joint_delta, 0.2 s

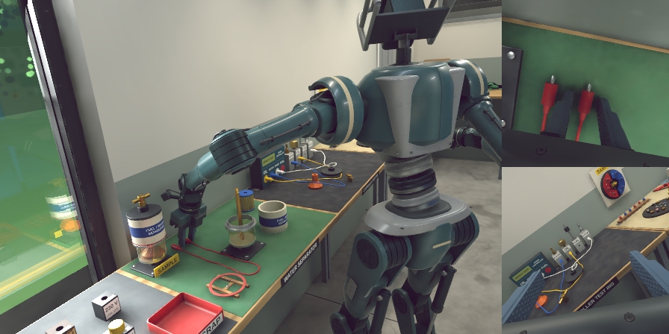R joints -50 -1 46 139 110 -46 125, 279 -341 188, 96 26 -7, 22 -91 -34, 110. L joints 102 111 -130 98 -109 47 -150, 270 618 15, 25 17 -95, 54 -84 0, 31. Torso joints 465. Base. Camera -787 742 567, 90 -31 -31, -35 -93 -10

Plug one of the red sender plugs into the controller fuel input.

L500498501498504502497469 B500500500
